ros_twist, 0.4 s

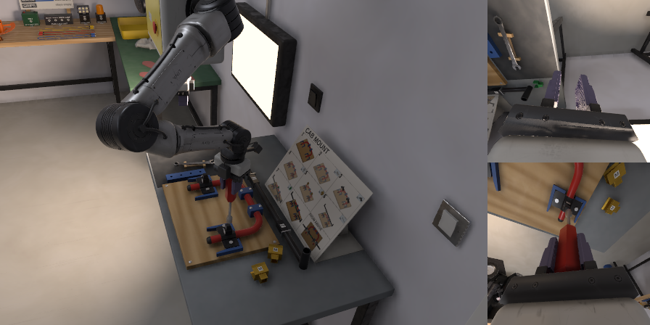R 52 -347 257, 0 0 -100, 56 -83 0, 29. L 62 321 207, 0 0 -100, 26 96 -1, 28. Base. Camera -266 -1189 993, 31 75 -58, 94 -35 6

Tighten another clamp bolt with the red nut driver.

right_twist: {linear: {x: 0.000, y: 0.027, z: 0.001}, angular: {x: 0.00, y: 0.00, z: 1.84}}
right_gripper: {position: 0.000}
left_twist: {linear: {x: 0.000, y: 0.000, z: 0.000}, angular: {x: 0.00, y: 0.00, z: 0.00}}
left_gripper: {position: 0.028}
cmd_vel: {linear: {x: 0.000, y: 0.000}, angular: {z: 0.000}}
